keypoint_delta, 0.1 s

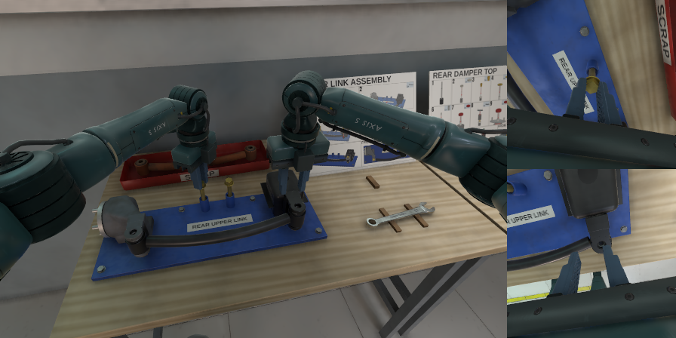R 84 372 401, 0 100 0, 98 0 22, 32. L -133 420 470, -1 100 -1, 40 2 92, 16. Base. Head -11 39. Camera 537, 0 63 78, 100 0 0

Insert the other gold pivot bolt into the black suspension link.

R500500500 L499472500494500486506500514 B500500500 E501500
